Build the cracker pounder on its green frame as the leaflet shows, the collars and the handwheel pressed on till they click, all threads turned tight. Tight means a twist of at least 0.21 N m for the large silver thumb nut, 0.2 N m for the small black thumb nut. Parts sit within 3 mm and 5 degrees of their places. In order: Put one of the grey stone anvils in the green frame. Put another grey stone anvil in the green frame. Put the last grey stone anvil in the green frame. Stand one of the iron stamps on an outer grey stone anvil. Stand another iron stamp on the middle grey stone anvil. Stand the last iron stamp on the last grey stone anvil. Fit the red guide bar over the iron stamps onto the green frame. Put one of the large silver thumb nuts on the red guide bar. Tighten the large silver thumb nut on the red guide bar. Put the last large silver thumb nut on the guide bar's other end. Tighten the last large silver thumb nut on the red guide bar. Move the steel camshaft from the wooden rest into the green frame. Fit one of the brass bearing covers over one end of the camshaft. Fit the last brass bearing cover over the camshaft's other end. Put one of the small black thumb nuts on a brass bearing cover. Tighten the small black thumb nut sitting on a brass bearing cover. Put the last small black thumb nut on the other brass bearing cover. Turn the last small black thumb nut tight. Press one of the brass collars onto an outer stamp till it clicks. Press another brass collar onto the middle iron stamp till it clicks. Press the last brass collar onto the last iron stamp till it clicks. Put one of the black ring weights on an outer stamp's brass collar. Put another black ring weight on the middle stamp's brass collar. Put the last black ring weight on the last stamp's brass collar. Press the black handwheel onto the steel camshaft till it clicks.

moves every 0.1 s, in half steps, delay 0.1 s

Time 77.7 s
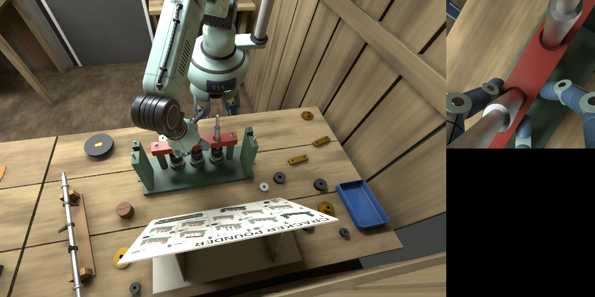C555 R481636348521591536522531408041t500472652i524517646m478517646e487544403

Ri496482496m501482496
Ri494480497m501481497
R502504499t500512497i496492499m502493499
Rt500501500i500501500m501501500
R501502502t500499499i503502499m498502500
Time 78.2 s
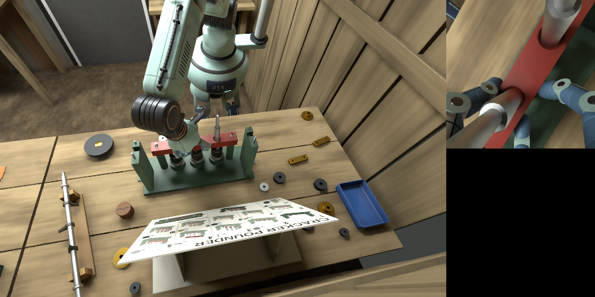C555 R481636348521591535522531407041t500470652i524515646m478515646e487544403

R501500502t500497499i505503499m496503500
R500488500t500490496i511506500m489504500
R500474500t500481493i518509501m477509500
R500450500t500488495i513506501m483507500
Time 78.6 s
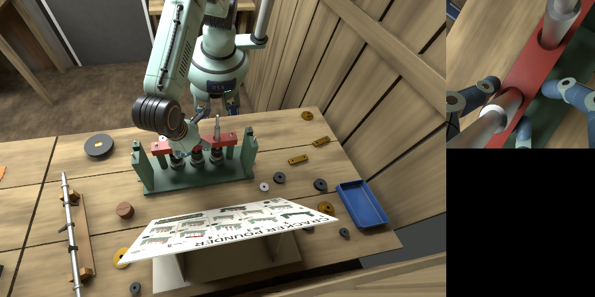C555 R481635348521591536522531408052t500465651i529519645m474519646e487543403

R500422500t500498498i505502500m493502500
R500404500t500504500i497498500m503497500
R500402500t500504500i495497500m505496500
R500416500
